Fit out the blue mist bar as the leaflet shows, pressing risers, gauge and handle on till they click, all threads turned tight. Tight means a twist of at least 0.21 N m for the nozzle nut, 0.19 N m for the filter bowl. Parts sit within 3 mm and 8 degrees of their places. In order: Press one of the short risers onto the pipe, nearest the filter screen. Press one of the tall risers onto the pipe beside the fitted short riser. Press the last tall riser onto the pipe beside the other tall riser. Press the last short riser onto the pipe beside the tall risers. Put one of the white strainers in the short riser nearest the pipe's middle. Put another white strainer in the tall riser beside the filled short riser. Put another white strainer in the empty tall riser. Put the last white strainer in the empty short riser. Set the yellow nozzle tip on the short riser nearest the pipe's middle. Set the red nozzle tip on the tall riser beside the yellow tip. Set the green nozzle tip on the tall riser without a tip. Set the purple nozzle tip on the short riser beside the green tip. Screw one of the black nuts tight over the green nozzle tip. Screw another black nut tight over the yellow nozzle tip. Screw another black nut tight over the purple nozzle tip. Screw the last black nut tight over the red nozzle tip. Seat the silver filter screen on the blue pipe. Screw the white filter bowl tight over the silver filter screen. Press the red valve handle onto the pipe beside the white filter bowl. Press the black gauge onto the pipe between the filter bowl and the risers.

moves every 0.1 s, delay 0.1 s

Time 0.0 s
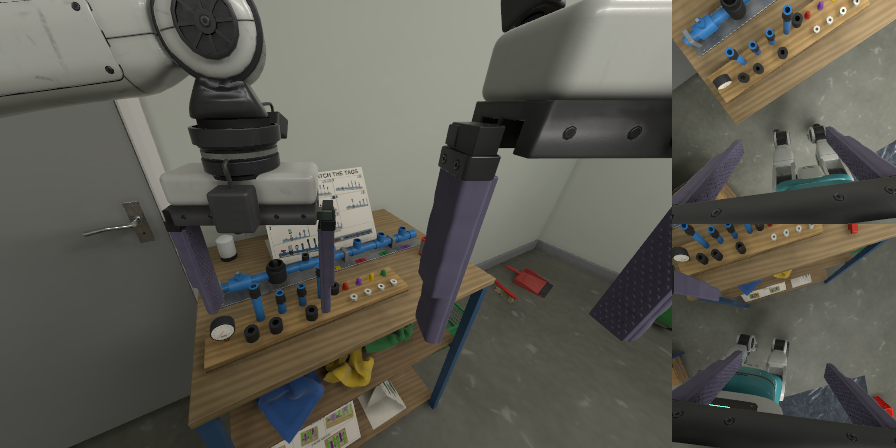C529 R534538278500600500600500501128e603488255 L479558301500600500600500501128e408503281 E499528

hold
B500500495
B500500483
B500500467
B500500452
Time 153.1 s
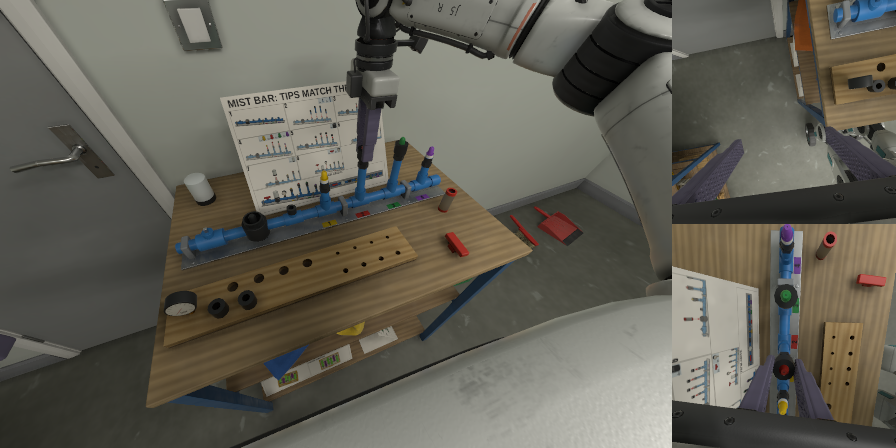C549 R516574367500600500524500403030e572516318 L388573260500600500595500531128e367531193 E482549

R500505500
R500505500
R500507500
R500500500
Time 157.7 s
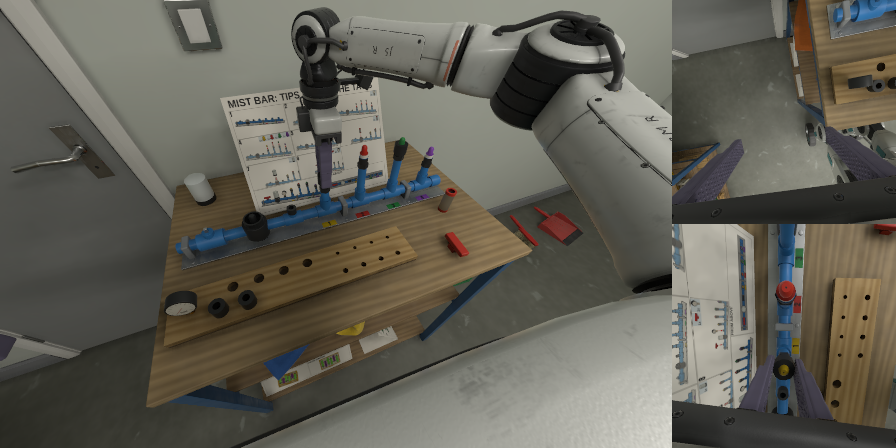C549 R493585359500600500524500403030e558521321 L388573260500600500595500531128e367531193 E482549

hold
hold
hold
hold
R500500500500511500500
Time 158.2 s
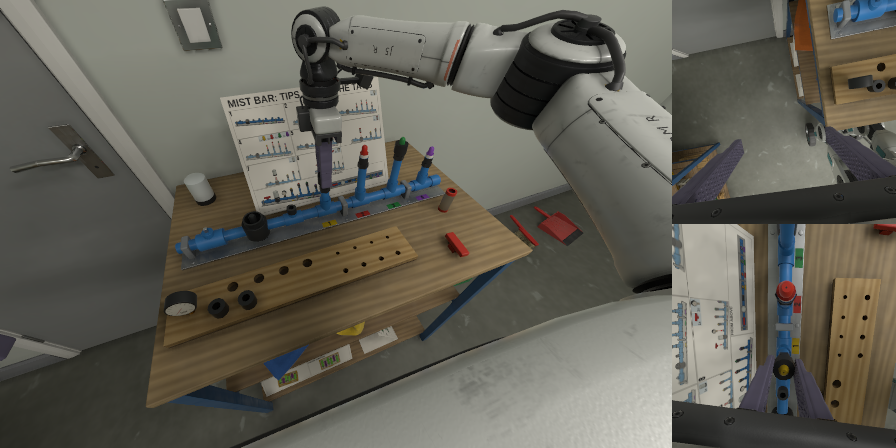C549 R493585358500600500524500403030e558521321 L388573260500600500595500531128e367531193 E482549

R500500501500523500500
R500500501500534500500
R500500500501544500500
R500500500501548500500
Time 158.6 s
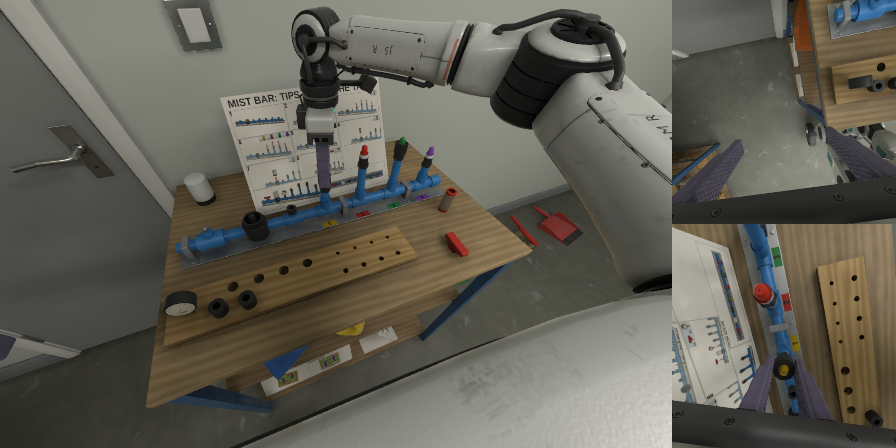C549 R493585358500600500483500402030e558520321 L388573260500600500595500531128e367531193 E482549

R500500501500549500500
R500500501501549500500
R500500501501549500500
R500500501501549500500e499494499
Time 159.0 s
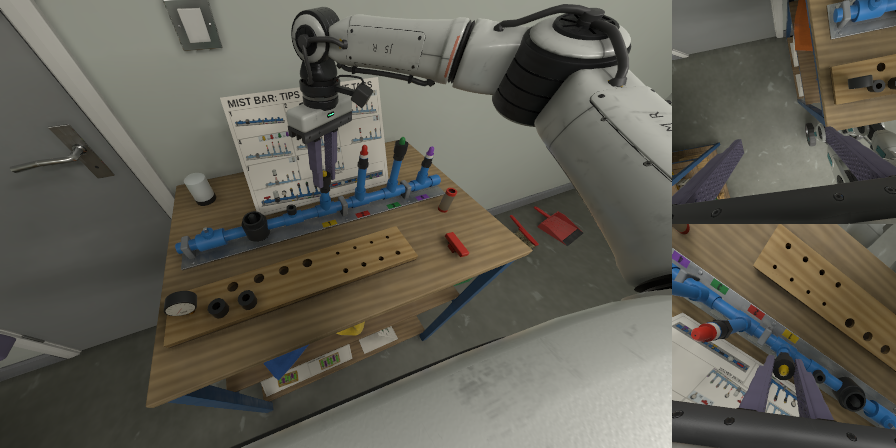C549 R493585358500600500420500440030e558519321 L388573260500600500595500531128e367531193 E482549

R500500501501549500500
R500500501501549500500
R501500501500549500500
R501500501500549500500
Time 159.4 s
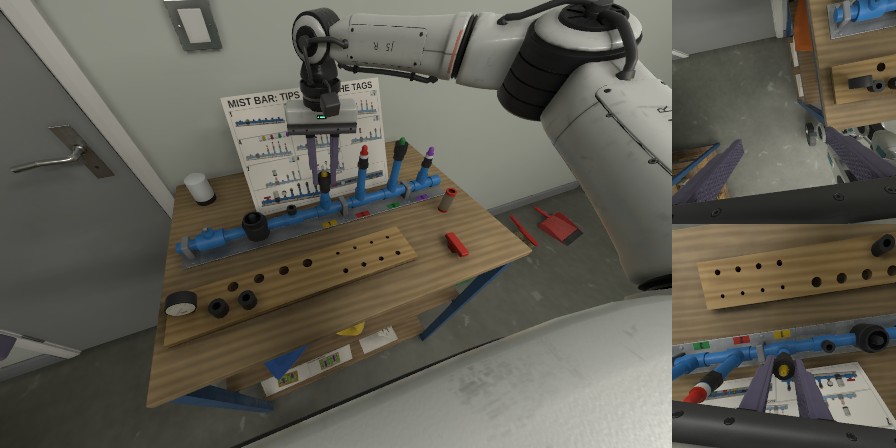C549 R492585358500600500401500512030e558518320 L388573260500600500595500531128e367531193 E482549

R501500501500549499500
R501500501500549499500e496492498
R501500501500549500500
R501500501500548499500
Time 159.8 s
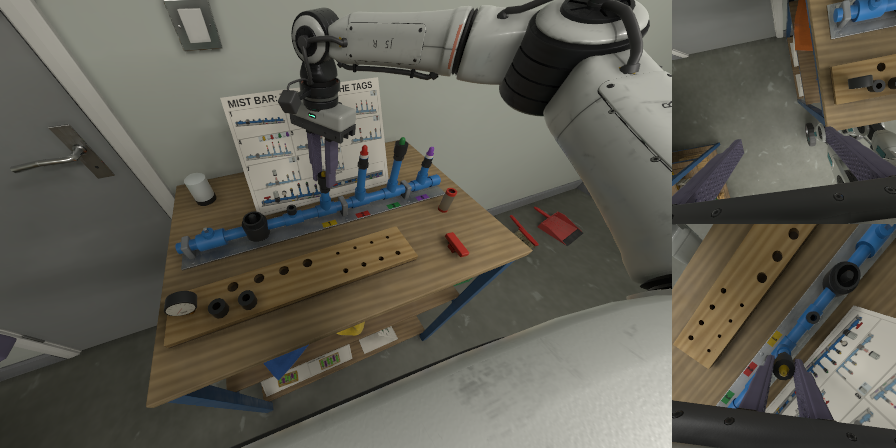C549 R492585358499600500443500582030e557515320 L388573260500600500595500531128e368531193 E482549

R501500501500549499500
R501500500500549500500
R501500500500545500511
R501500500499528499500
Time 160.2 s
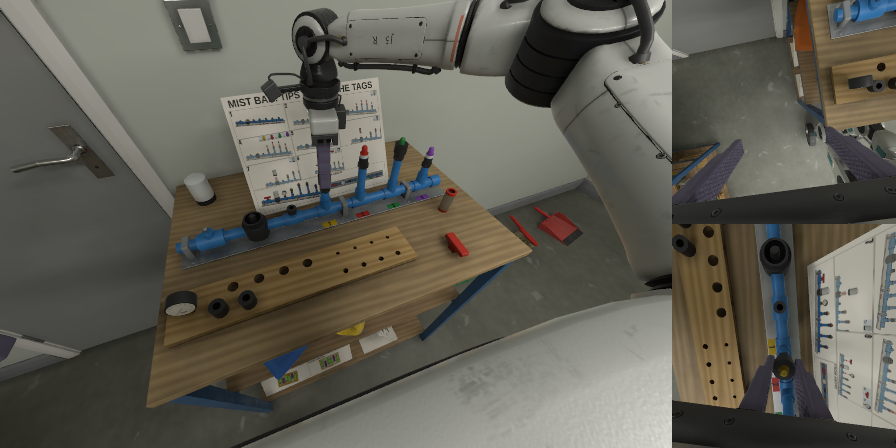C549 R492585358500600500513500599030e557513319 L388573260500600500595500531128e368531193 E482549

R501500500499510499500
hold
hold
hold
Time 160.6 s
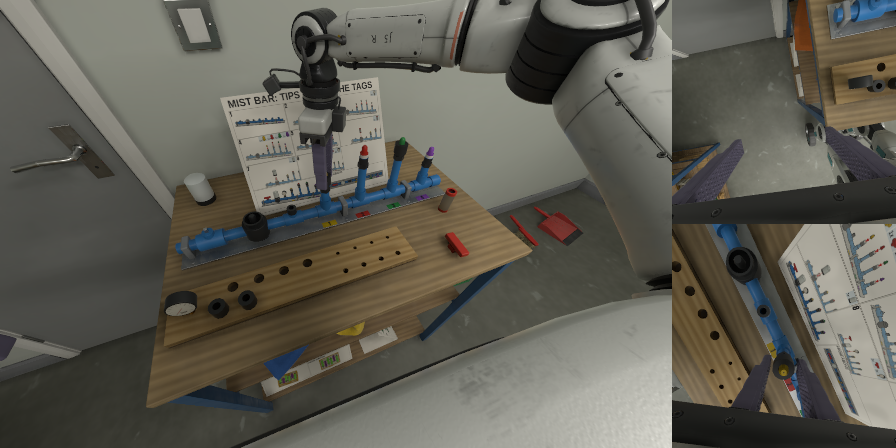C549 R493585358500600500522500598041e556513319 L388573260500600500595500531128e367531193 E482549

R499501499500497500500
R499501500500488500500
R500500500500478500500
R500500500500464500500
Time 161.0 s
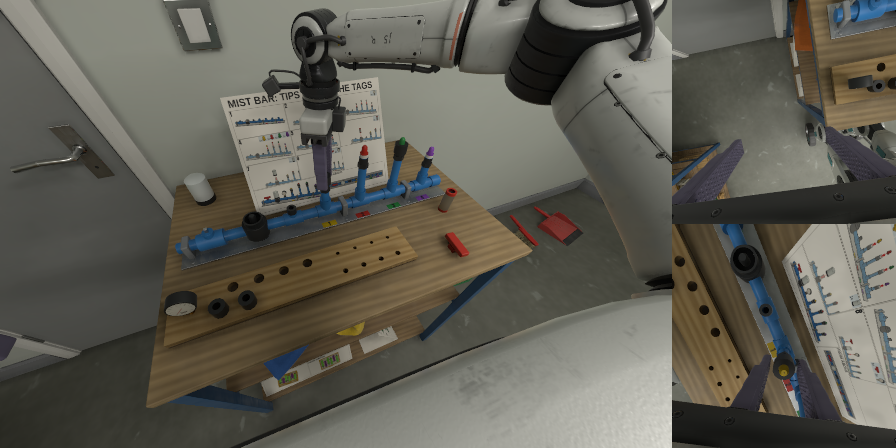C549 R493586358500600500509500600041e556513319 L388573260500600500595500531128e367531193 E482549

R500500500500453500500
R500500500500450500500
R500500500500449500500
R500500500500449500500
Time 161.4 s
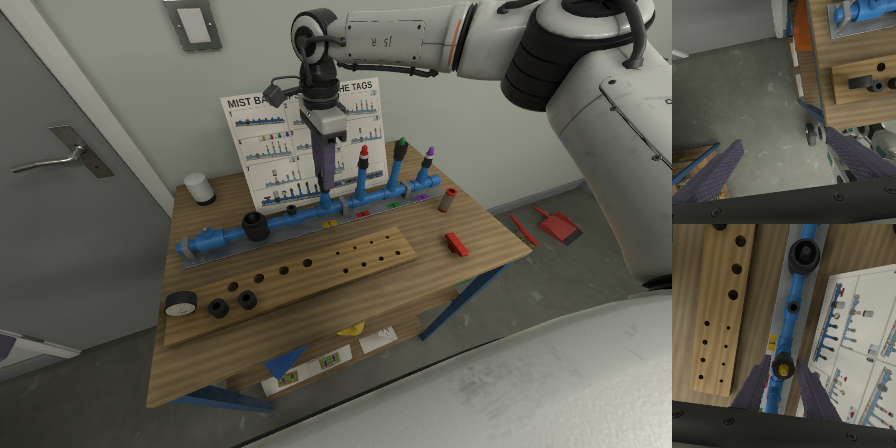C549 R493586358500600500442500582041e557516320 L388573260500600500595500531128e367531193 E482549

R500500500500449500500
R500500500500449500500e502502500
R500500500500449500500
R500500500500448500500
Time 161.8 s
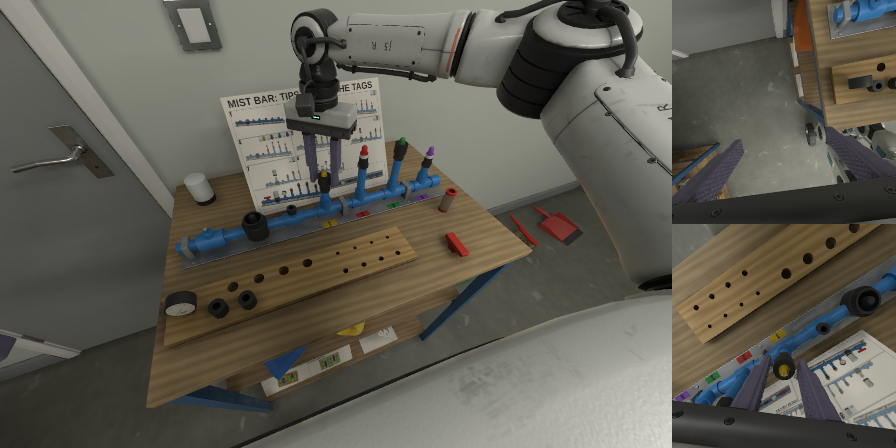C549 R493585358500600500400500506041e557517320 L388573260500600500595500531128e367531193 E482549

R500500500500448500500
R500500500500449500500
R500500500500449500500
R500500500500449500500
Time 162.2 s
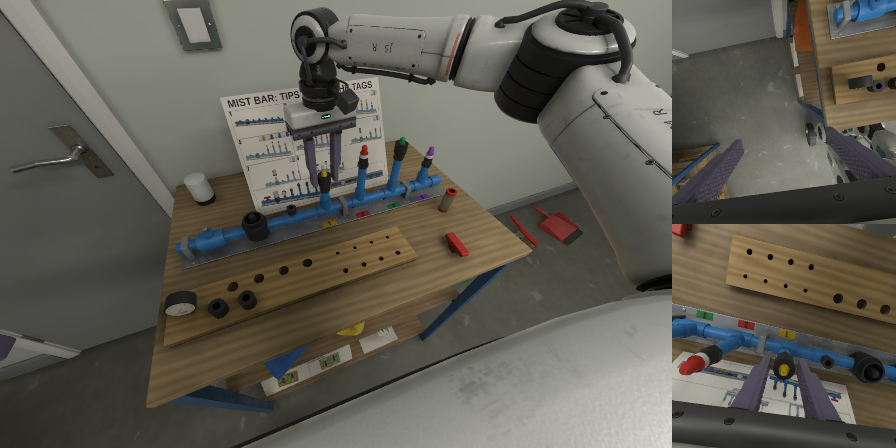C549 R493586358500600500426501433041e558520321 L388573260500600500595500531128e367531193 E482549

R500500501500449500500
R500500500500449500500
R500500500499449500500e500501500
R500500500500449500500
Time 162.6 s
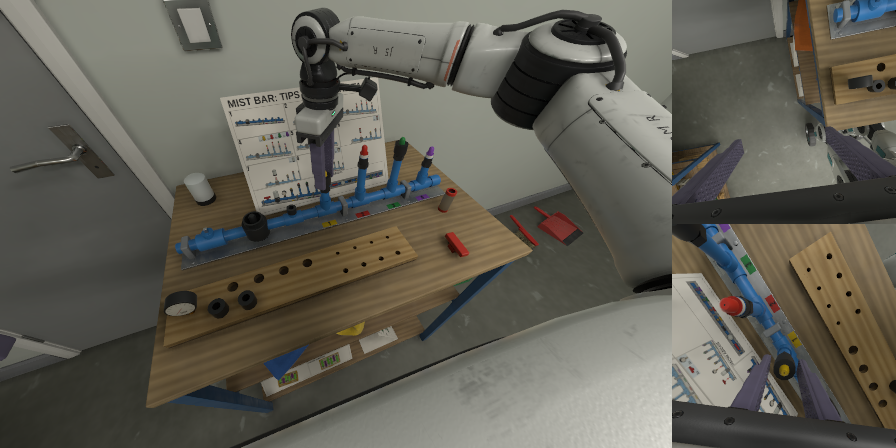C549 R493586358500600500496500400041e558521321 L388573260500600500595500531128e367531193 E482549

R500500500500448500500
R500501500500448500500
R500500500500449500500
R500500500500449500500
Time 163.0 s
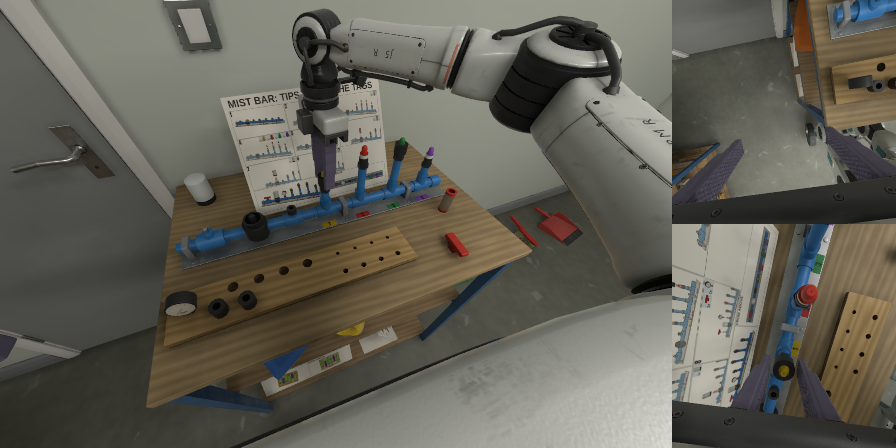C549 R493586358500600500569500427041e558523321 L388573260500600500595500531128e367531192 E482549

R500500500500449500500
R500500500500449500500
R500500500500449500500
R500500500500449500500
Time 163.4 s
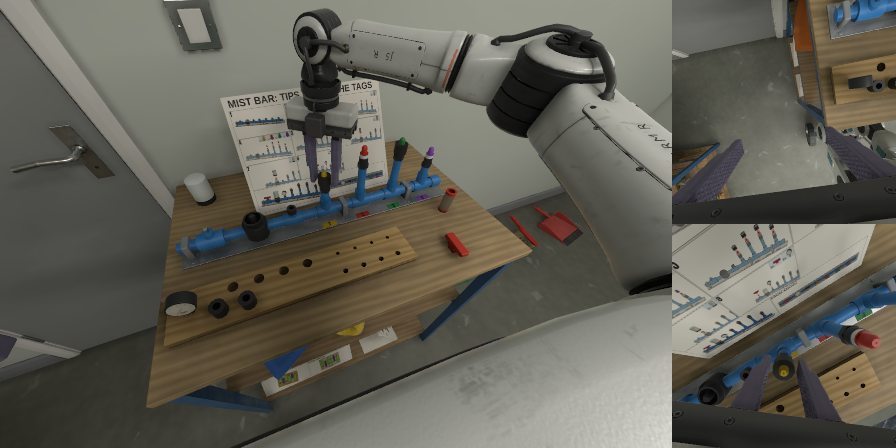C549 R493586358499600500600501498041e558524322 L388573260500600500595500531128e367531193 E482549

R500500500500448499500
R500500500500448499500e499499499
R500500500500453500500
R500500500500471500500
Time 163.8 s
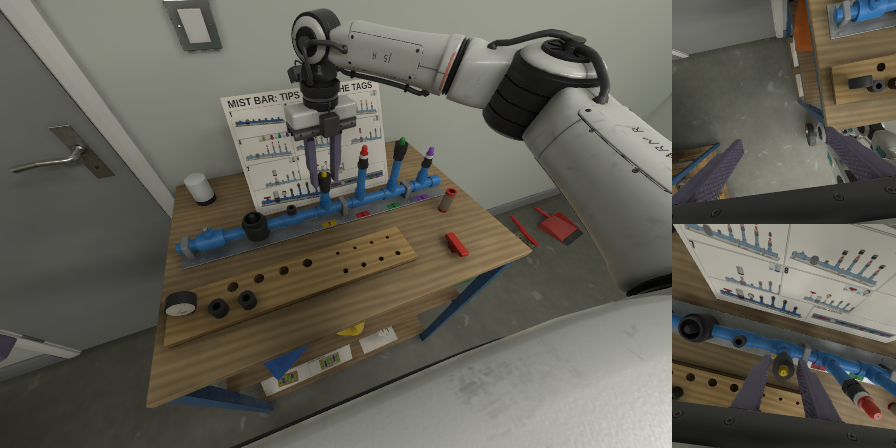C549 R493586358500600500579500562041e558525322 L388573260500600500595500531128e368531193 E482549

R500500500500490500500
hold
R500500500500500500460
hold
hold
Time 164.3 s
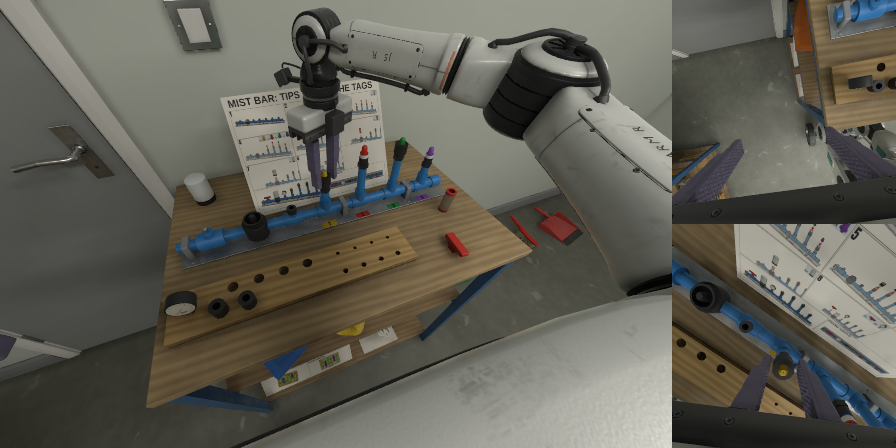C549 R493585358500600500567500575041e558525322 L388573260500600500595500531128e367531193 E482549

hold
hold
hold
hold
hold
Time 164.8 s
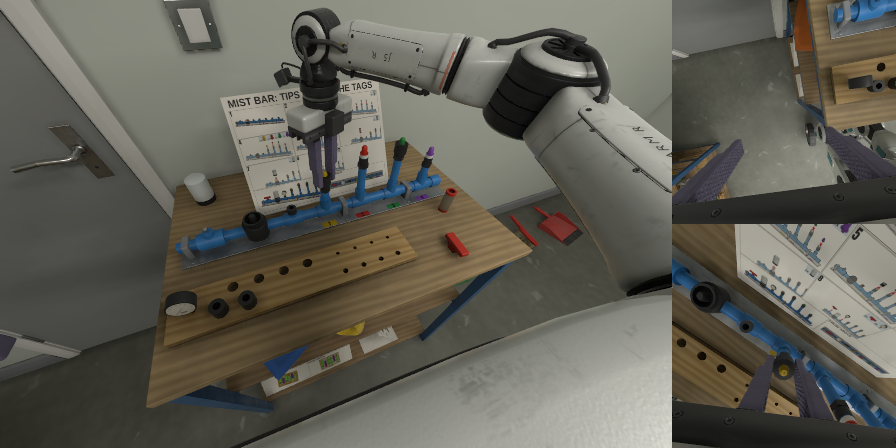C549 R493585358500600500567500575031e558525322 L388573260500600500595500531128e368531193 E482549

R501501500500512500500
R500501500500524500500
R500501500500536500500
R500501500500546500500
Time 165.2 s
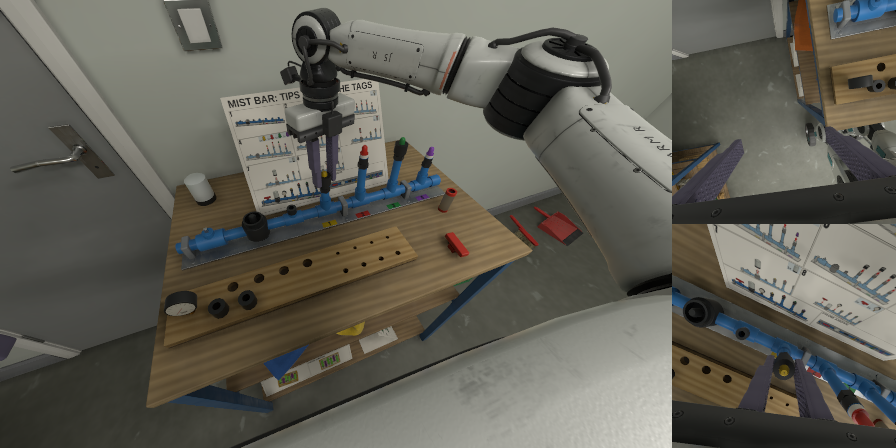C549 R493586358500600500592500539031e558525322 L388573260500600500595500531128e367531193 E482549

R500501500500551500500
R500501500500552500500
R500501500500551500500
R500501500500551500500e500494499
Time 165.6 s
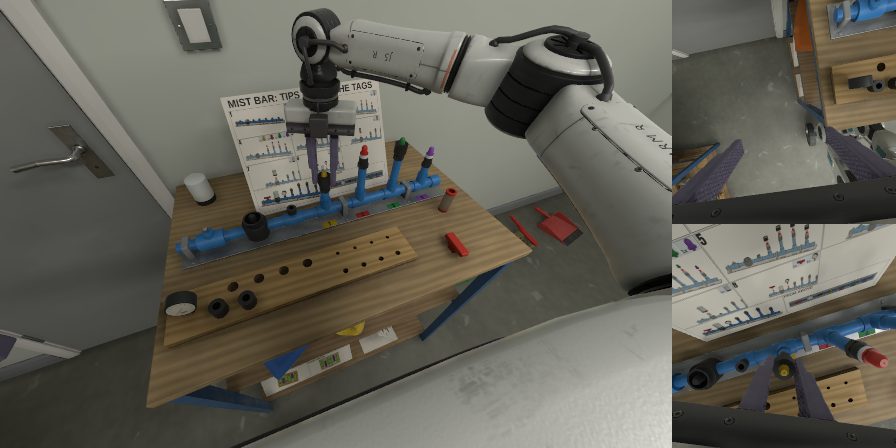C549 R493586358500600500596500471031e558524322 L388573260500600500595500531128e367531193 E482549

R500501500500551500500
R500501500500551500500
R500501500500552500500
R500501500500552500500
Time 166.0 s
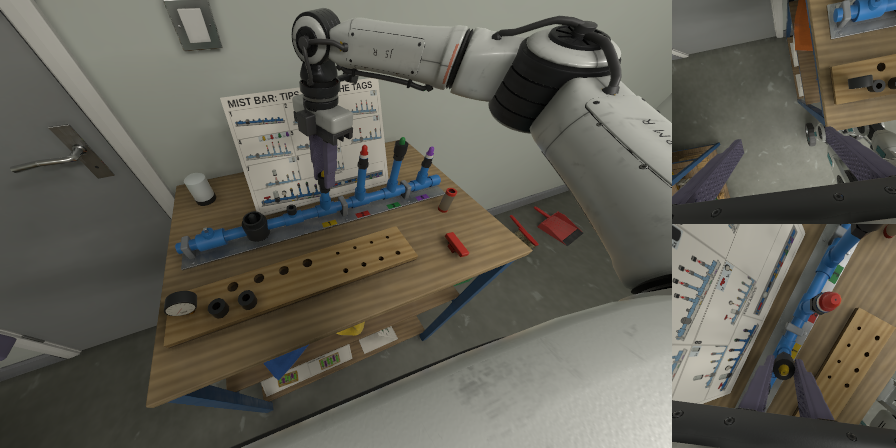C549 R493586358500600500537500407031e558522321 L388573260500600500595500531128e367531193 E482549

R500501500500551500500
R500501500500551500500
R500501500500551500500
R500501500500551500500
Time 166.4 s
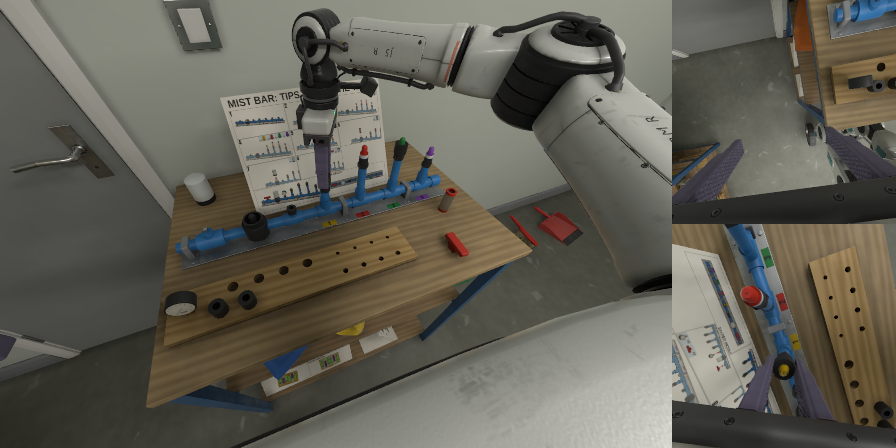C549 R493586358500600500460500408031e558521321 L388573260500600500595500531128e367531193 E482549

R500501500500552500500e499494499
R500501501500552500500
R500501501500551500500
R500501501500551500500
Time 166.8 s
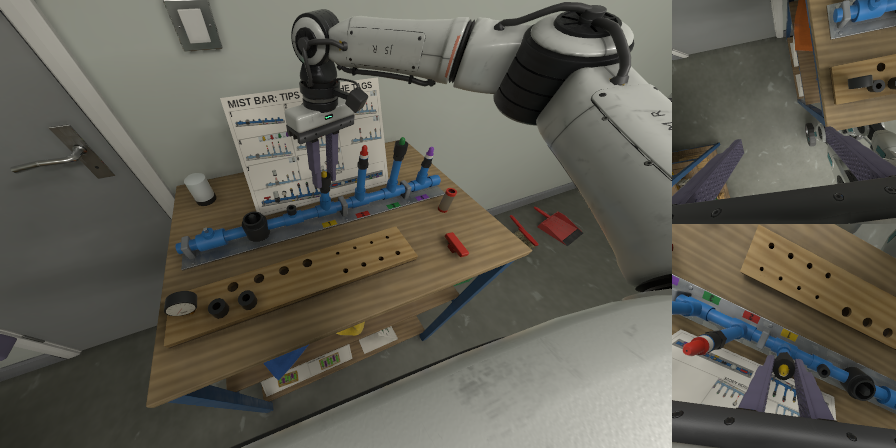C549 R493586358500600500407500464031e557519321 L388573260500600500595500531128e367531193 E482549

R500501500500552500500
R500501500500552500500
R500501501500551500500
R500501501500551500500
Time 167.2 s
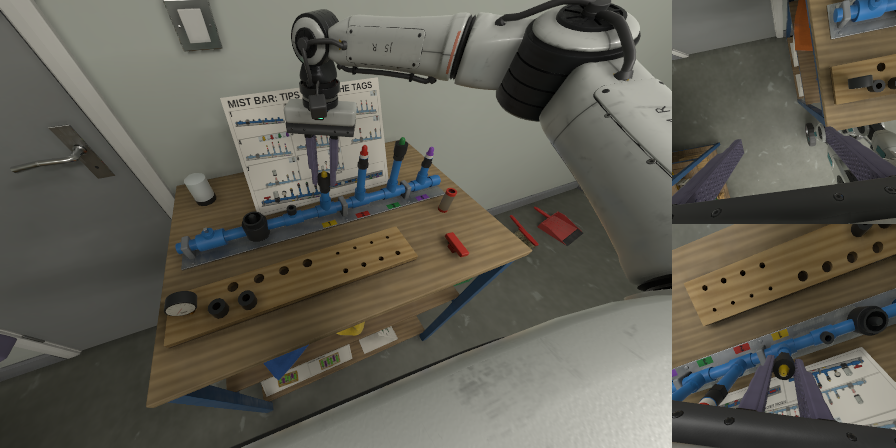C549 R493586358500600500409500541031e557518320 L388573260500600500595500531128e367531193 E482549

R501501501500551500500e499493498
R501501501500551500500
R500501500500552500500
R500501501500552500500
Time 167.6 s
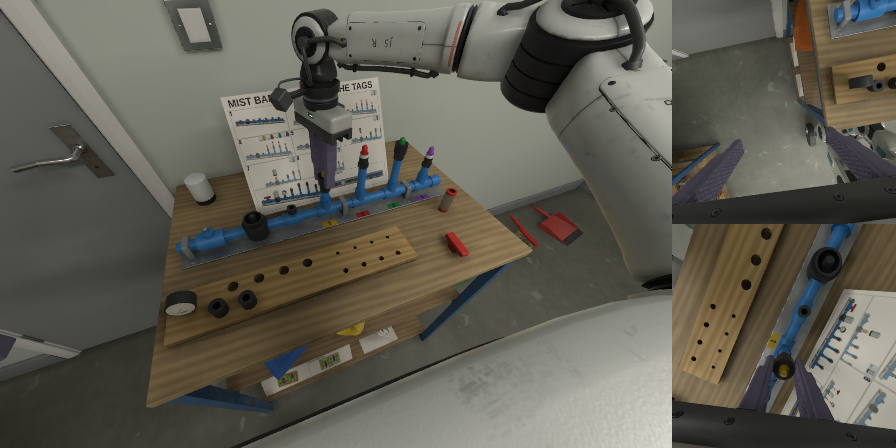C549 R493586358500600500457500590031e557515320 L388573260500600500595500531128e368531193 E482549

R500501501500551500500
R501501500500548500510
R501501500500530500500
hold
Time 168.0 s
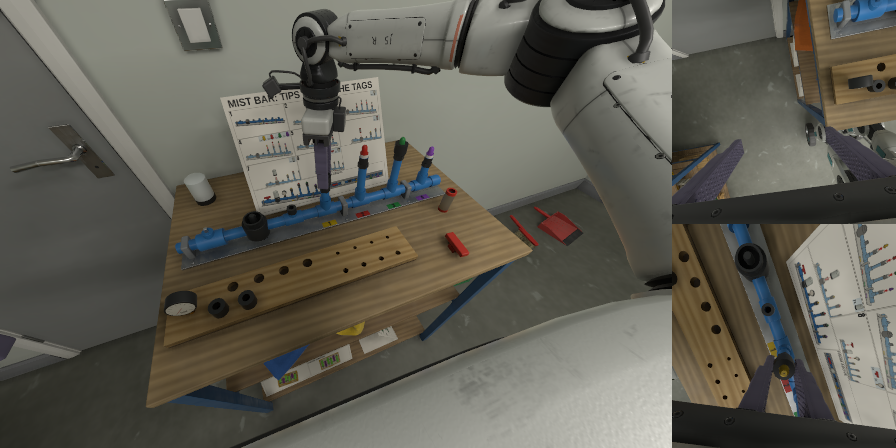C549 R493586358500600500521500598031e556513319 L388573260500600500595500531128e368531193 E482549

hold
hold
hold
R499499500500498500500
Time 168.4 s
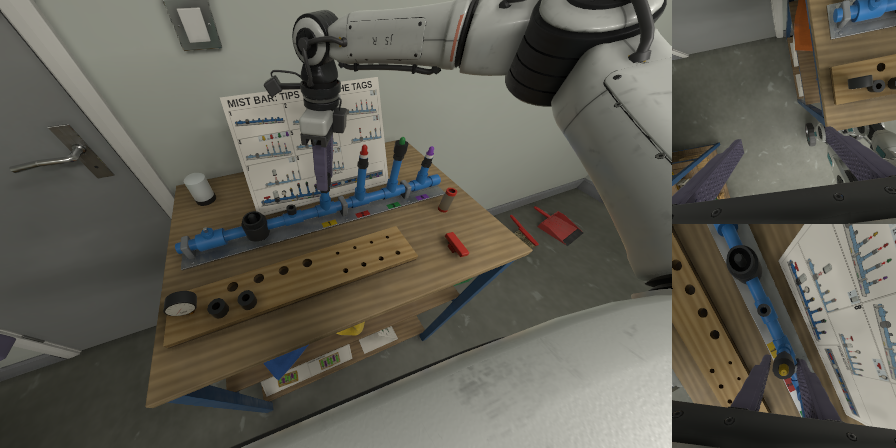C549 R493586358500600500521500598041e556513319 L388573260500600500595500531128e367531193 E482549

R499499500500489500500
R500500500500477500500
R500500500500464500500
R500500500500454500500
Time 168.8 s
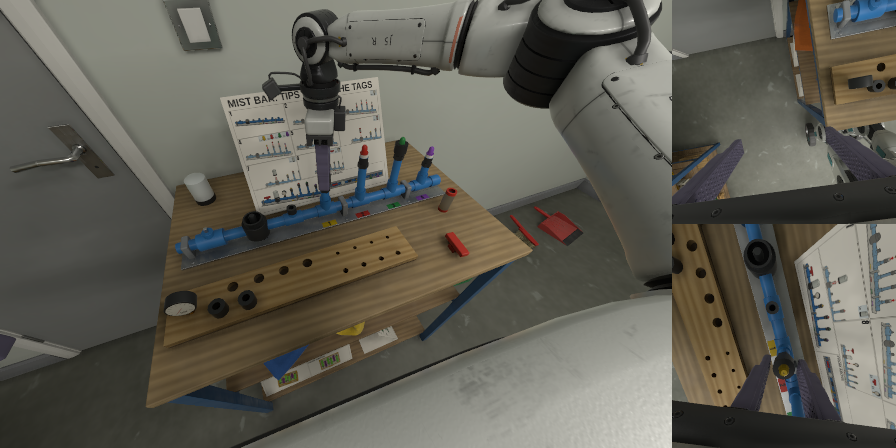C549 R493586358500600499478501597041e556514319 L388573260500600500595500531128e367531193 E482549

R500500500501450500500
R500500500500449500500
R500500500500448500500
R500500501500449500500e500503501
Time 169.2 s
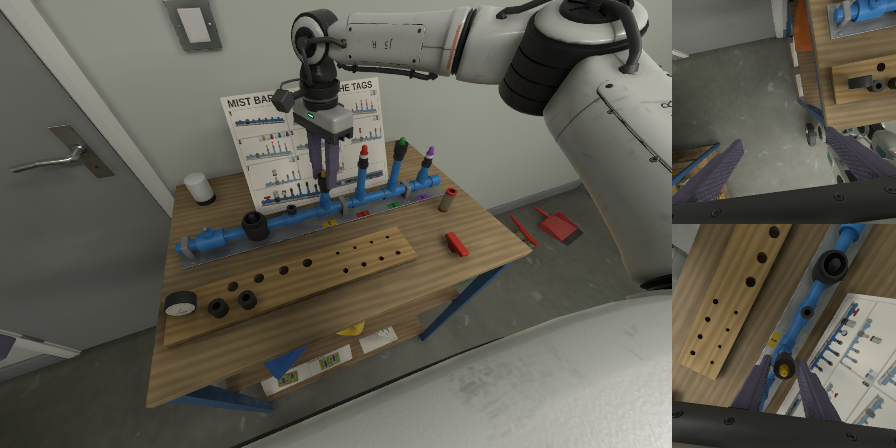C549 R493586358500600500415500552041e557517320 L388573260500600500595500531128e367531193 E482549

R500500500500449500500
R500500500500449500500
R500500500500449500500
R500500500500449501500
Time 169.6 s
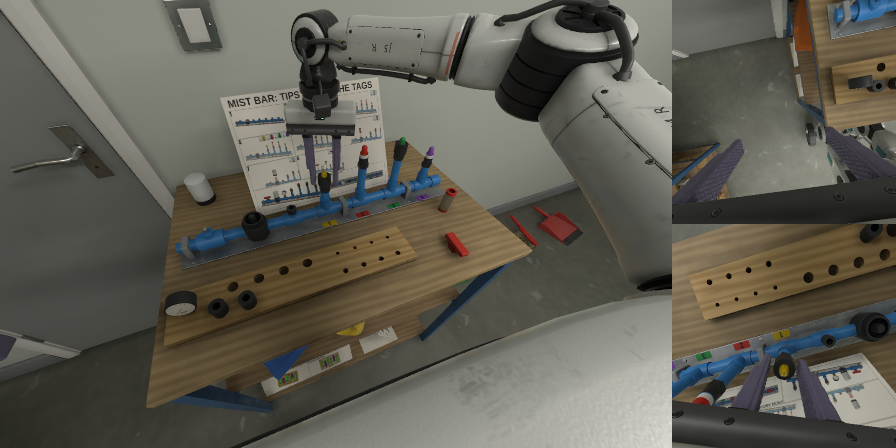C549 R493586358500600500403500477041e557519320 L388573260500600500595500531128e367531193 E482549

R500501500500448500500
R500501500500448500500
R499500500500449500500e500500500
R500500500500449500500
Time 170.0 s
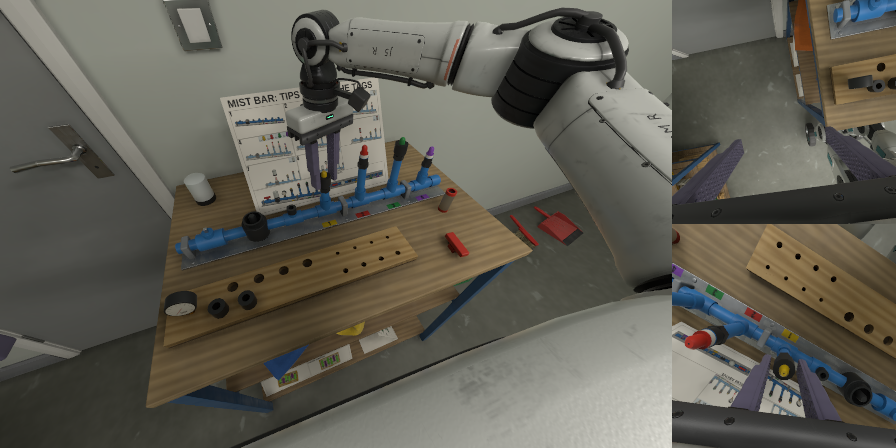C549 R493586358500600500449500414041e558520321 L388573260500600500595500531128e367531193 E482549

R500499500500449500500
R500500500500449500500
R500500500500449500500
R500500500500449500500
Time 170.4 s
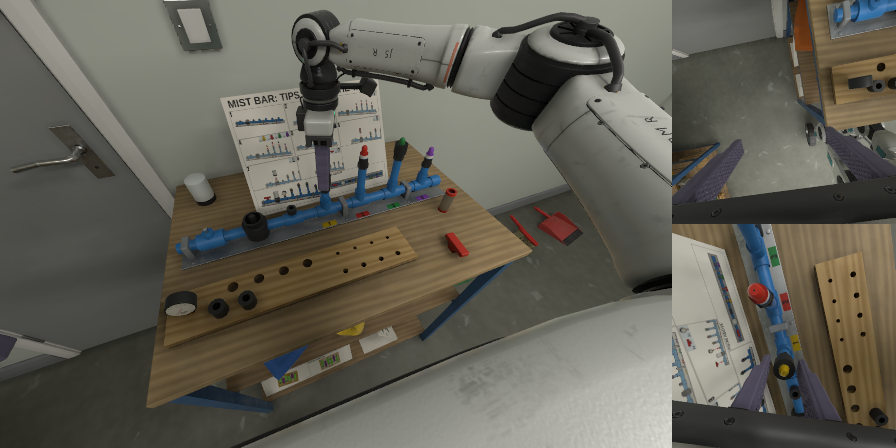C549 R493586358500600500525500403041e558522321 L388573260500600500595500531128e368531192 E482549

R500500500500448500500
R500500500500448500500
R500501500500449500500
R500500500500449500500
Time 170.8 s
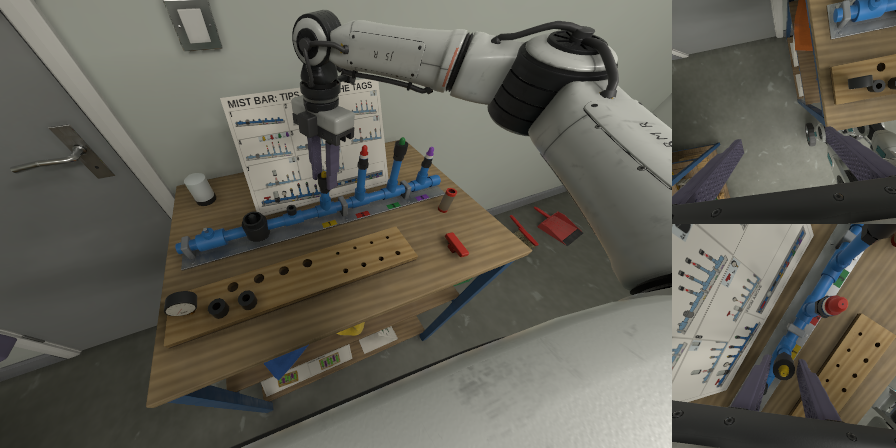C549 R493586358499600500587501450041e558524321 L388573260500600500595500531128e367531192 E482549

R500500500500449500500
R500500500500449499500
R500500500500449499500
R500500500500449500500e499499500
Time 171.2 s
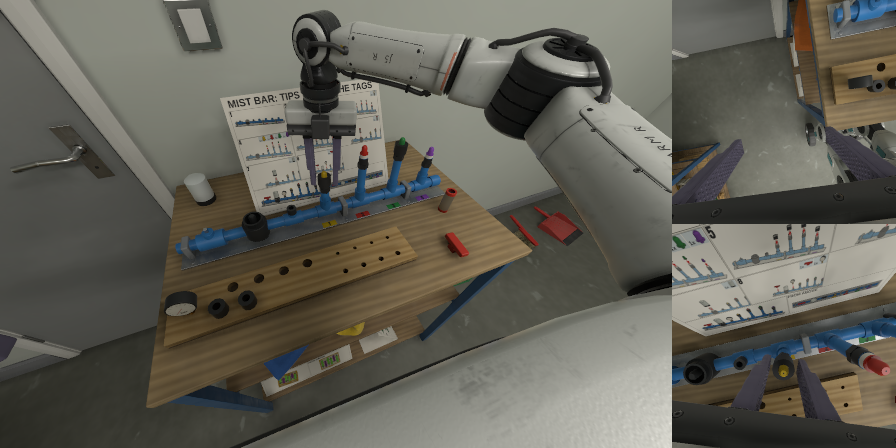C549 R493586358500600500596500527041e558525322 L388573260500600500595500531128e368531192 E482549

R500500500500449500500
R500500500500452500500
R500500500500470500500
hold
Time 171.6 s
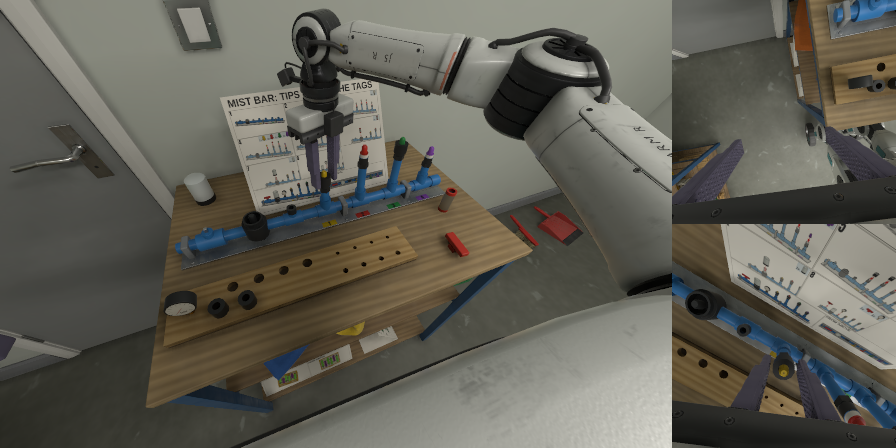C549 R493586358500600500568500574041e558525322 L388573260500600500595500531128e367531193 E482549

R500500500500499500500
R500500500500500500460
hold
hold
hold
